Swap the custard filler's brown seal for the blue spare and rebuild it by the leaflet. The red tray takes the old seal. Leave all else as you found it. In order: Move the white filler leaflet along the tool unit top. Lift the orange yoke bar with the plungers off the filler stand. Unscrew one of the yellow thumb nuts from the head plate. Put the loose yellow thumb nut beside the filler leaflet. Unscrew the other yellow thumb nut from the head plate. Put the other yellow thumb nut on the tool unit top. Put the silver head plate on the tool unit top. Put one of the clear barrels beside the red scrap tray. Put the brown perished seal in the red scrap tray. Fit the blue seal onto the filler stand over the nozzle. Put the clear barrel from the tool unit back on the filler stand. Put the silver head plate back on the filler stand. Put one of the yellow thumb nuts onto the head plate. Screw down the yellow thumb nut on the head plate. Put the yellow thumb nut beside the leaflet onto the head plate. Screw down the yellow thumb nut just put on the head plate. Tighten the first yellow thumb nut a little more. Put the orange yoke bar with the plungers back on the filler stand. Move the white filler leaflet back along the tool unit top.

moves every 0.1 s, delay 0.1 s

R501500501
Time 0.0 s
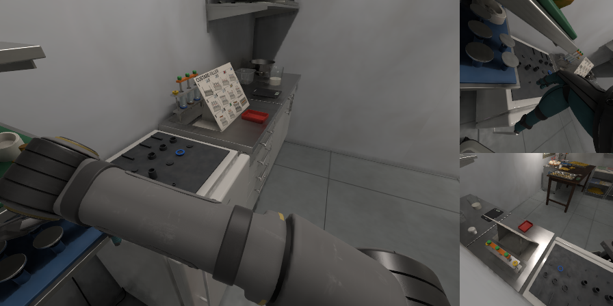C535 R449578312500600500470500595081t513490603i518589604m503589605e533551266 E482535

B501499501
B502495503
B504491505
B507486508
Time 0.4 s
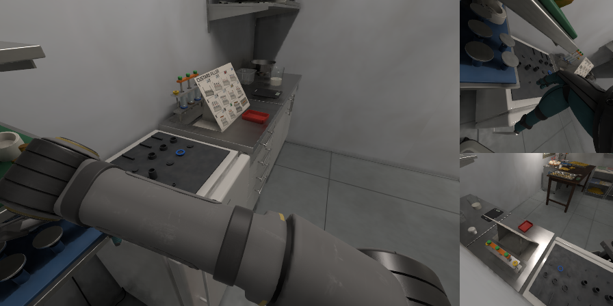C535 R449578312500600500470500595081t513490603i518589604m503589605e533551266 E482535

B509481510
B511476513
B514472516
B516468518
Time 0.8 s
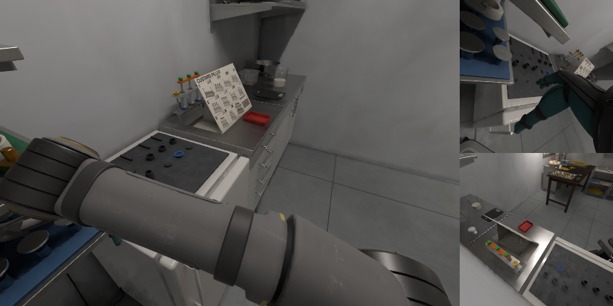C535 R450578312500600500470500595081t513490603i518589604m503589605e532551265 E482535

B518464521
B520460523
B521456525
B523452527
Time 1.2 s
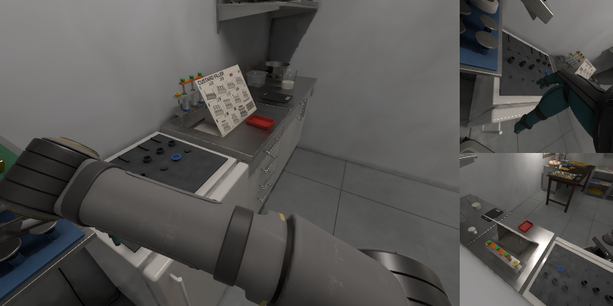C535 R449578312500600500470500595081t513490603i518589604m503589605e531551264 E482535

B525449529
B527446530
B529444532
B530442534
